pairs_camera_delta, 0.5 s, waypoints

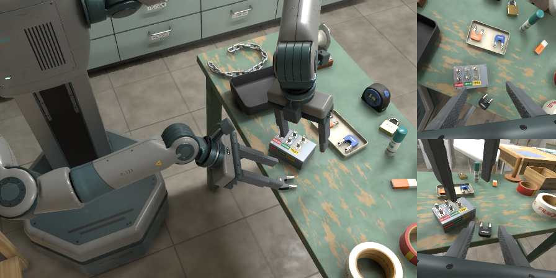R 157 82 1002, 84 28 47, 7 79 -60, 53. L 224 -2 984, 24 55 80, 81 34 -48, 89. Camera 905, 0 -60 -80

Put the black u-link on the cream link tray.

R: position x=-95 y=-27 z=-51 rotation rx=+0.0 ry=+0.0 rz=+0.1 grip=+47 | L: position x=-28 y=+47 z=-7 rotation rx=-5.7 ry=-27.2 rz=-18.8 grip=-24
